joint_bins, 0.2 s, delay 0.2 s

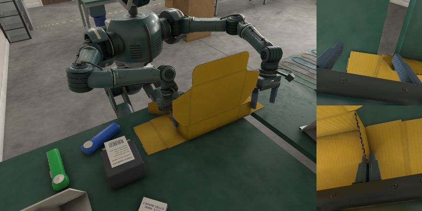R joints 99 31 -103 110 -110 78 -92, 489 -96 836, 40 -4 -92, -10 -100 0, 2. L joints 97 40 -102 67 100 -71 19, 622 270 848, 22 -14 -97, -13 -99 11, 103. Torso joints 265. Base. Camera 969 -480 1441, -65 41 -64, 56 83 -5

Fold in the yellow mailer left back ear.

129 128 129 128 129 128 128 0 137 142 121 173 107 138 165 207 126 128 128 128
